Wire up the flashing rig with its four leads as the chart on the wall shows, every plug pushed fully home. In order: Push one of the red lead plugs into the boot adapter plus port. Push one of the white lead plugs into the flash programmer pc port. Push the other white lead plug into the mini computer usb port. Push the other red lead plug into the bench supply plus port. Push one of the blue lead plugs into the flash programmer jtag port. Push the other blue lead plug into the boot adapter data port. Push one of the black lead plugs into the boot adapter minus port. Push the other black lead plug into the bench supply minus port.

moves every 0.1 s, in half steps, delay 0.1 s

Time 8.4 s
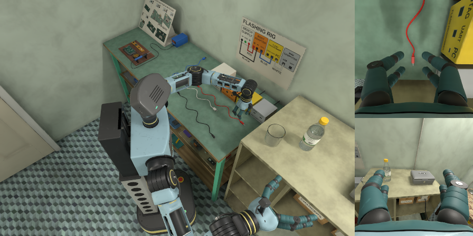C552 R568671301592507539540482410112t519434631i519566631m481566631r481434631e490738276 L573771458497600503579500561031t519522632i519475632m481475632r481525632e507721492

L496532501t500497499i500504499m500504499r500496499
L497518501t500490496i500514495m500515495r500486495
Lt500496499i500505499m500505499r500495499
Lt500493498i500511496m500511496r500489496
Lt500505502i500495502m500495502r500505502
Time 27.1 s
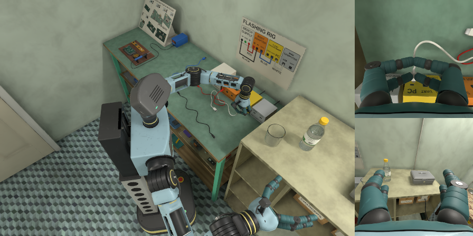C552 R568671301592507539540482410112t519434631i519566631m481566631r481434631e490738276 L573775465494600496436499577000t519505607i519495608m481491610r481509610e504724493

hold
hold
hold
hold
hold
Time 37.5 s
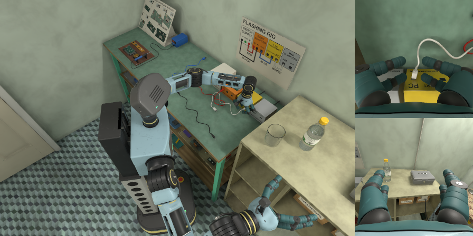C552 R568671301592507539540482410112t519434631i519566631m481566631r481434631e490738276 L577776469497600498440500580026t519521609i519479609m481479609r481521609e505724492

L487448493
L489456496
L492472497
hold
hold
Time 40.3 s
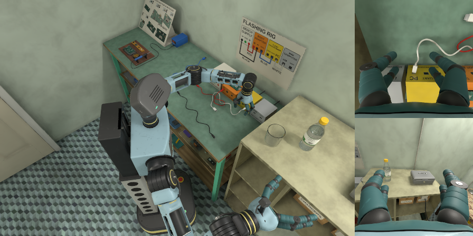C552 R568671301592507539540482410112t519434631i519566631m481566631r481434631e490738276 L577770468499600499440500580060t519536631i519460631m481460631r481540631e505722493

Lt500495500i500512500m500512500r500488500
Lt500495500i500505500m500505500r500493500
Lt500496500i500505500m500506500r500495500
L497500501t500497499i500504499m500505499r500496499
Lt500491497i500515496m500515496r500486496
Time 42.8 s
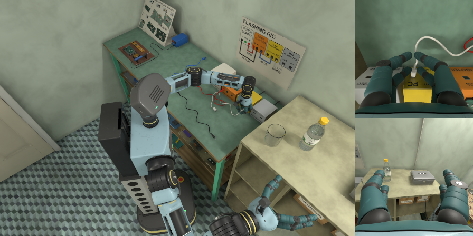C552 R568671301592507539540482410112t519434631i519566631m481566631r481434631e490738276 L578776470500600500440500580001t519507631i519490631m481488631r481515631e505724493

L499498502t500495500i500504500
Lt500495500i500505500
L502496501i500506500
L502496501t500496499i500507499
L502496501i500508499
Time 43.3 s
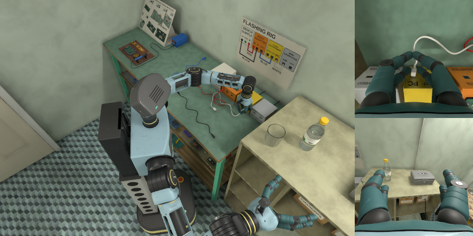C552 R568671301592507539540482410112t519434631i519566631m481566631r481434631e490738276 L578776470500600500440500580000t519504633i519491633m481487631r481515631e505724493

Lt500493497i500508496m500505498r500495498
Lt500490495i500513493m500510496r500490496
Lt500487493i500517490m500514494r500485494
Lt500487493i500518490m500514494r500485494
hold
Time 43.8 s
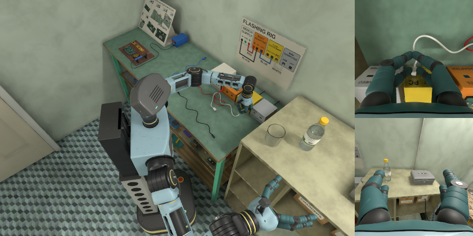C552 R568671301592507539540482410112t519434631i519566631m481566631r481434631e490738276 L579776470500600500440500580000t519503632i519492632m481490630r481513630e505723492

hold
Li500518491r500487495
Lt500494496i500511494m500508497r500491497
Lt500507498i500499497m500499499r500499499
Lt500515499i500490499m500492501r500505500
Lt500514500i500489500m500492501r500506500
Lm500493501r500506501
Lm500497500r500503500
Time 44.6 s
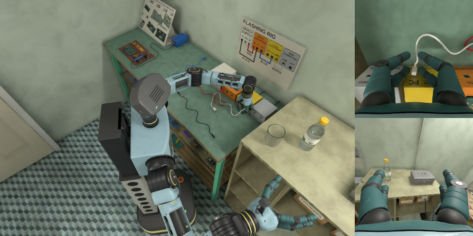C552 R568671301592507539540482410112t519434631i519566631m481566631r481434631e490738276 L579776470500600500440500580017t519517631i519484631m481483631r481517631e505723492

Lm500499500r500501500
hold
Lr500499500
L497500503
L497504503
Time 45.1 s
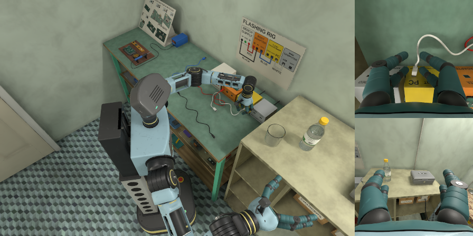C552 R568671301592507539540482410112t519434631i519566631m481566631r481434631e490738276 L579776470500600500440500580021t519519631i519481631m481481631r481519631e505723492

L495506502
hold
hold
hold
hold
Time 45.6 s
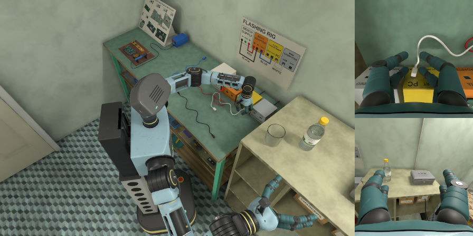C552 R568671301592507539540482410112t519434631i519566631m481566631r481434631e490738276 L578777470500600500440500580021t519519631i519481631m481481631r481518631e505724493

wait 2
L497500503t500495500i500505500m500505500r500496500
hold
Lt500495500i500505500m500505500r500496500
L497498501t500495500i500505500m500505500r500496500
Lt500495500i500505500m500505500r500496500
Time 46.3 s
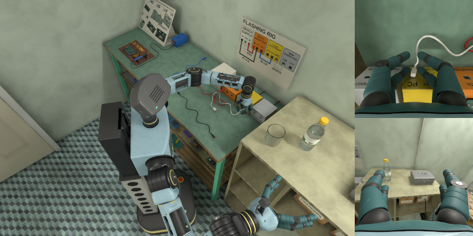C552 R568671301592507539540482410112t519434631i519566631m481566631r481434631e490738276 L578777470500600500440500580012t519514631i519486631m481486631r481515631e505724493

L501496498t500495500i500505500m500502500r500496500
L503496497t500495500i500505500m500500499r500501500
L505496498t500494500i500505500
L506496502t500494500i500505500
L507496505t500494500i500506500
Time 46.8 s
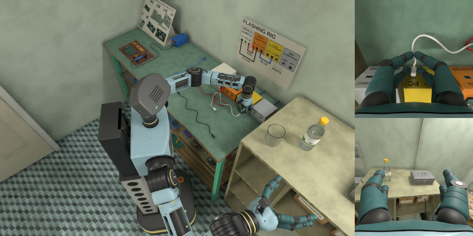C552 R568671301592507539540482410112t519434631i519566631m481566631r481434631e490738276 L579776470500600500440500580000t519507632i519492631m481487631r481514631e505724492

L506498506t499494499i500507499m500499500
L506498506t499493497i500508496m500505499r500494498
L504500506t499485492i500521489m500518493r500481492
Lt499478486i500531479m500528484r500471484
Lt499476484i500535475m500531481r500468481
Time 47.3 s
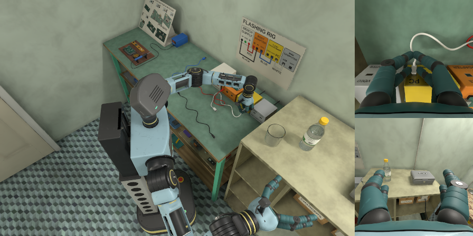C552 R568671301592507539540482410112t519434631i519566631m481566631r481434631e490738276 L580776470500600500440500580000t519504632i519493632m481489630r481512631e506723491

Lr500469481
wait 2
Lt500478486
hold
L497498501
Lt499480488i500531479m500527484r500472484
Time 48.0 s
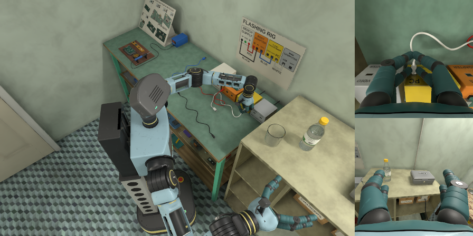C552 R568671300592507539540482410112t519434631i519566631m481566631r481434631e490738276 L580776470500600500440500580000t519503631i519494632m481490630r481511630e506723491

Lt499493494i500516489m500515492r500484492
Lt499507499i500498497m500501499r500499499
Lt500512500i500491499m500495501r500504501
L497500501t500512501m500495501r500504501
Lm500495501
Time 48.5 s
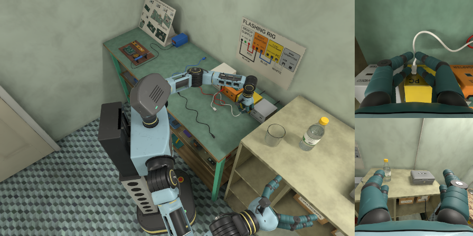C552 R568671301592507539540482410112t519434631i519566631m481566631r481434631e490738276 L580776470500600500440500580006t519512631i519490630m481487631r481514631e506723491

Lt500502500m500498500
hold
L494498498
L491500497t500499500
L485500495
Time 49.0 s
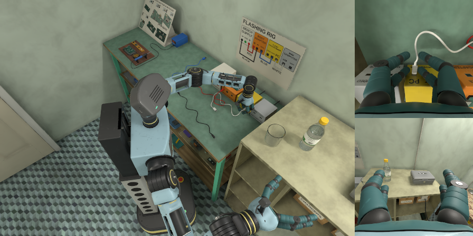C552 R568671301592507539540482410112t519434631i519566631m481566631r481434631e490738276 L580776470500600500440500580015t519516631i519485631m481484631r481516631e506723492

L482502491
L480500491
L480500491
L484500492
hold
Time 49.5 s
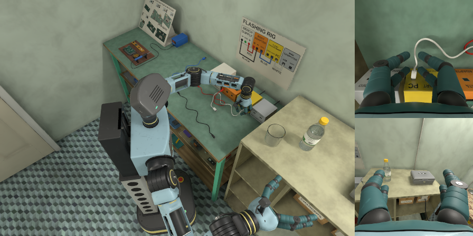C552 R568671301592507539540482410112t519434631i519566631m481566631r481434631e490738276 L577776468500600500440500580015t519516631i519485631m481484631r481516631e504724493

hold
hold
Lt500495500i500504500m500504500r500494499
hold
Lt500495500i500504500m500504500r500494500
Lt500495500i500504500m500504500r500495500
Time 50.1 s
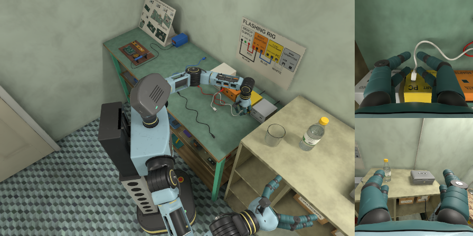C552 R568671301592507539540482410112t519434631i519566631m481566631r481434631e490738276 L576776468500600500440500580009t519512631i519487631m481486631r481513631e504725494

Lt500495500i500504500m500504500r500495500
Lt500495500i500504500m500504500r500495500
Lt500495500i500505500m500505500r500495500
Lt500495500i500505500m500505500r500494499
Lt500495500i500506500m500506500r500493499
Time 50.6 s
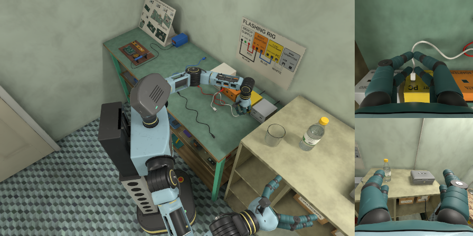C552 R568671301592507539540482410112t519434631i519566631m481566631r481434631e490738276 L576776468500600500440500580000t519506631i519492631m481490632r481508632e504725494

L499498502t500495499i500507499m500507499r500492499
L500498500i500508499m500509499r500496499
L500496500t500491496i500512495m500513495r500487494
Lt500483491i500524487m500524487r500475486
Lt500476486i500534477m500533477r500464476
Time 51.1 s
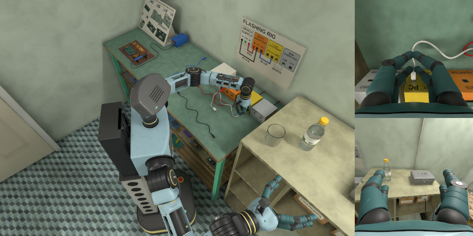C552 R568671301592507539540482410112t519434631i519566631m481566631r481434631e490738276 L576776468500600500440500580000t519504633i519493633m481492634r481509634e504724494

Lt500475484i500536474m500536474r500462473
L499498502
hold
hold
hold
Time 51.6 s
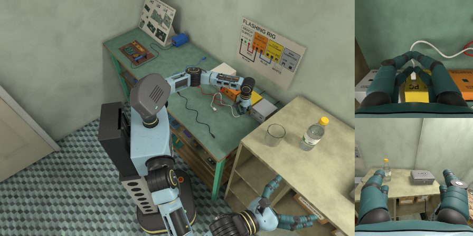C552 R568671301592507539540482410112t519434631i519566631m481566631r481434631e490738276 L576776468500600500440500580000t519502632i519493633m481493633r481507633e504724494

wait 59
Lm500535475
hold
hold
hold
hold
hold
hold
hold
hold
hold
hold
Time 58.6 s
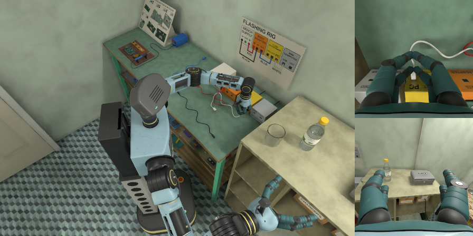C552 R568671301592507539540482410112t519434631i519566631m481566631r481434631e490738276 L576776468500600500440500580000t519502632i519493633m481493633r481507633e504724494

hold
Lr500466475
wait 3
L499496504
L501496504
L502494507
L506496508
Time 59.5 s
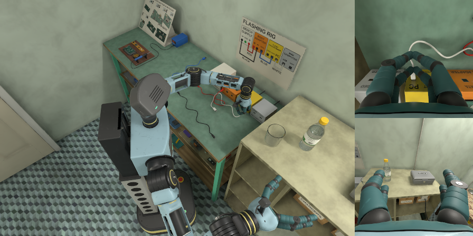C552 R568671301592507539540482410112t519434631i519566631m481566631r481434631e490738276 L576776468500600500440500580000t519502632i519493633m481494632r481505632e504724494

L509496512
L511498512
L512500513
hold
hold
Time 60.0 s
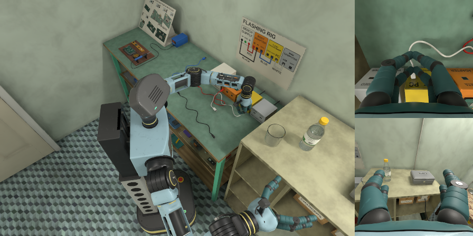C552 R567671300592507539540482410112t519434631i519566631m481566631r481434631e490738276 L577775468500600500440500580000t519502632i519493633m481494632r481505632e505724493

hold
hold
hold
hold
hold
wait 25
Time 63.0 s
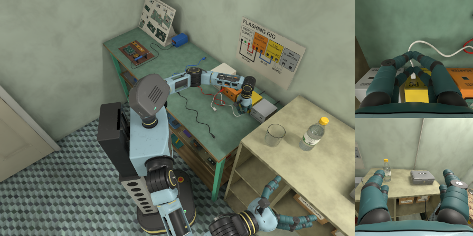C552 R567671300592507539540482410112t519434631i519566631m481566631r481434631e490738276 L577775469500600500440500580000t519502632i519493633m481494632r481505632e505724492

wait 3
L505500510
hold
hold
L503500510
L500500506
L497498501t500477485i500535475m500532476
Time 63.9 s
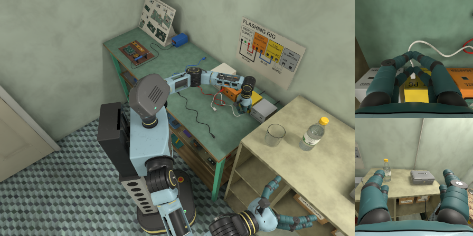C552 R567671300592507539540482410112t519434631i519566631m481566631r481434631e490738276 L577775469500600500440500580000t519502632i519493633m481494632r481505632e505724493

L497498501t500485490i500526482m500523484r500475483
L497498501t500502497i500505494m500504495r500496495
Lt500514499i500490498m500489499r500511498
Lt500514500i500488499m500487500r500514499
Lm500486501r500514500
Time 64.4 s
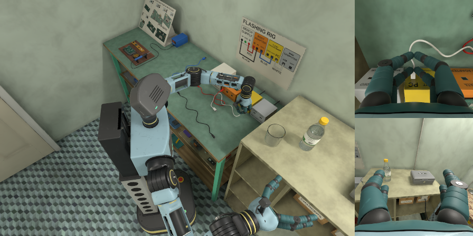C552 R568671301592507539540482410112t519434631i519566631m481566631r481434631e490738276 L577775469500600500440500580005t519511630i519490630m481490630r481510631e504724493

Lm500492501r500507501
Lm500498500r500502500
Lm500501500r500499500
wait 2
L497496501
L497492501
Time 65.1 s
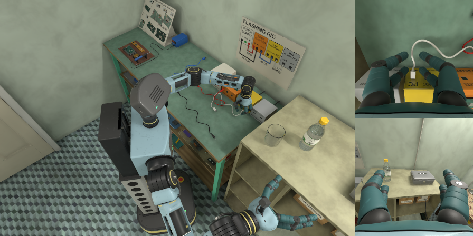C552 R568671301592507539540482410112t519434631i519566631m481566631r481434631e490738276 L577775469500600500440500580021t519518631i519481631m481481631r481519631e504724494

hold
hold
hold
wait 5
L496496501
L494490498e502492501
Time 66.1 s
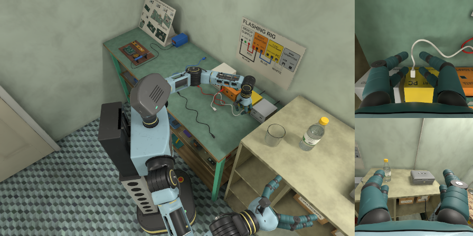C552 R568671301592507539540482410112t519434631i519566631m481566631r481434631e490738276 L577774469500600500440500580021t519518631i519481631m481481631r481519631e504724494

L489478494e498486506
L484466492t500503500i500498500m500498500r500502500
L470460494500508500500
L458460500500520500500r500502500
L440468513500538500500
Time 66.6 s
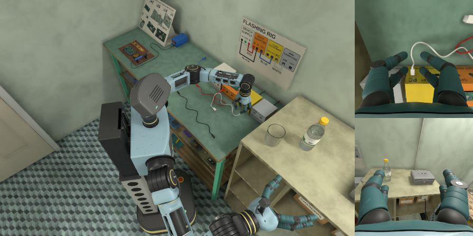C552 R568671301592507539540482410112t519434631i519566631m481566631r481434631e490738276 L574769467501600501441500581025t519521631i519480631m481480631r481520631e503721496

L429476526499554502500
L422486536499564502500
L417492543499570502500
L415498544499574502500
L415500544501576503500
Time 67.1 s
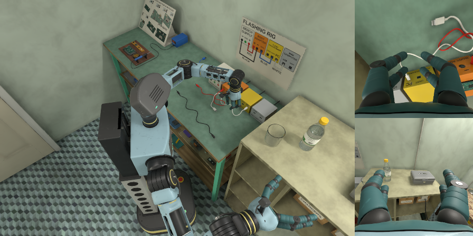C552 R568671301592507539540482410112t519434631i519566631m481566631r481434631e490738276 L560765473501600500476500597025t519521631i519479631m481479631r481521631e492720505

L415504542501576503500
L420506542501576503500
L430516537499576502500
L440526532499576502500
L448536528499576502500
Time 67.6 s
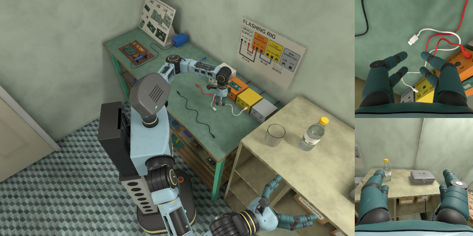C552 R568671301592507539540482410112t519434631i519566631m481566631r481434631e490738276 L545767481501600501529499596025t519521631i519479631m481479631r481521631e477717514

L453540526501574503500
L456542523501572503500
L459540520501568503500
L467534516500556500500
L475524512500542500500
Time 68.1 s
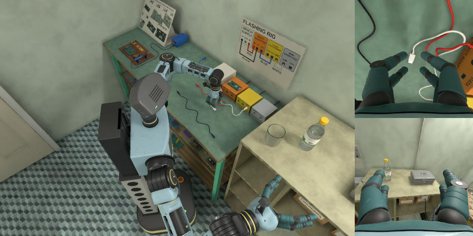C552 R568671301592507539540482410112t519434631i519566631m481566631r481434631e490738276 L536775486500600501572499570025t519521631i519479631m481479631r481521631e467716517

L485514507
hold
hold
hold
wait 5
L501506503500508500500
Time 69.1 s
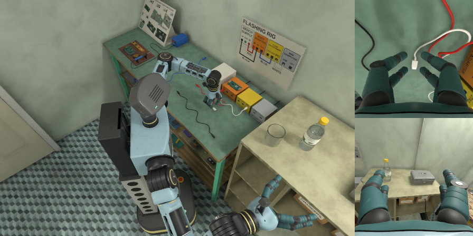C552 R568671301592507539540482410112t519434631i519566631m481566631r481434631e490738276 L533778487500600501581499559025t519521631i519479631m481479631r481521631e464715518

L502514505498516499500
L502524505497518501500
L502528505497516501500
L501526503500512500500
L499520502t500495500i500504500m500505500r500495500
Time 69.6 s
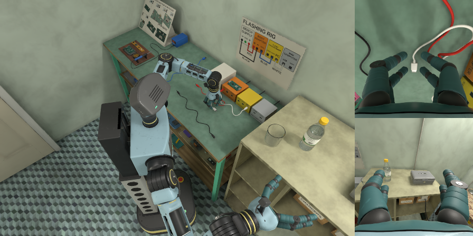C552 R568671301592507539540482410112t519434631i519566631m481566631r481434631e490738276 L534781488500600499586501551025t519521631i519479631m481479631r481521631e464716518

hold
L498506499t500495500i500504500m500505500r500495500
Lt500495500i500504500m500505500r500495500
Lt500495500i500504500m500505500r500495500
Lt500495500i500504500m500505500r500495500
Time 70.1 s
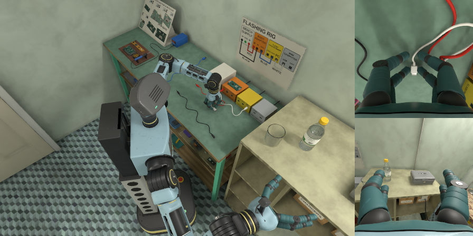C552 R568671301592507539540482410112t519434631i519566631m481566631r481434631e490738276 L534784488500600500587500550013t519514631i519484631m481486631r481515631e465717518

Lt500495500i500504500m500505500r500495500
Lt500495500i500504500m500505500r500495500
Lt500495500i500504500m500505500r500495500
Lt500496500i500504500m500506500r500494500
Li500504500
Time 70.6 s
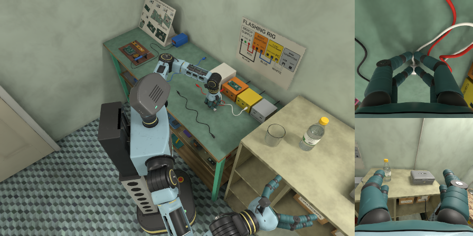C552 R568671301592507539540482410112t519434631i519566631m481566631r481434631e490738276 L534783488500600500587500550000t519506631i519490631m481492631r481508631e464717518

L499502502i500504500r500499500
Li500503500m500502499r500497499
Lt500494497i500508496m500511495r500489495
Lt500487493i500519489m500521488r500478488
Lt500480488i500528481m500531479r500469479
Lt500479487i500529480m500533477r500467477
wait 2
L497500501
L497496501
L497484501
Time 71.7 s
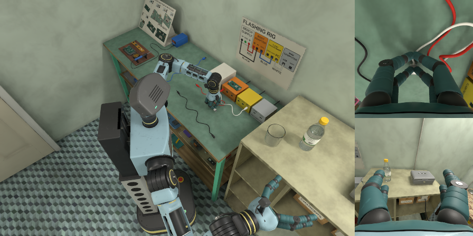C552 R568671301592507539540482410112t519434631i519566631m481566631r481434631e490738276 L534783488500600500587500549000t519503630i519494630m481493632r481507632e465717518

L497468501
L500444500500498500500
L501428498500496500500
L512422489500486500500
L526428480500472500500e536494494
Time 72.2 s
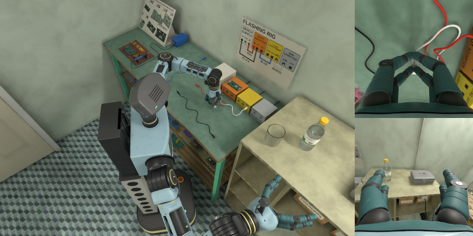C552 R568671301592507539540482410112t519434631i519566631m481566631r481434631e490738276 L535774488500600500586500551000t519503630i519494630m481493632r481507632e464715518

L547442463500454500500
L561456452499440502500
L572472440499430502500
L575482437500426500500
L578490434500424500500
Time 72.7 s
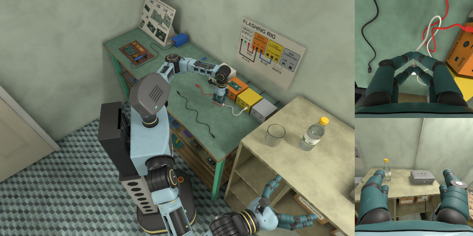C552 R568671301592507539540482410112t519434631i519566631m481566631r481434631e490738276 L545764480499600499563501578000t519503630i519494630m481493632r481507632e476716515

L580494435500422500500
L581496433500422500500
L581500433503422499500
L581500433503422499500e581500433
L580504435503422499500
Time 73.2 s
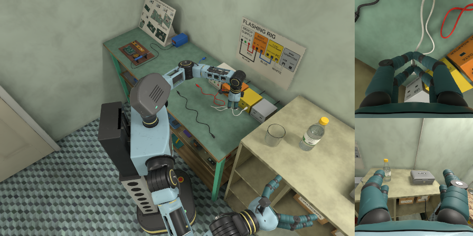C552 R568671301592507539540482410112t519434631i519566631m481566631r481434631e490738276 L562763466498600500513501599000t519503630i519494630m481493632r481507632e494720504

L579508437501424498500
L576516442501426498500
L567524454501432498500
L555530471501438498500
L542534489501448498500
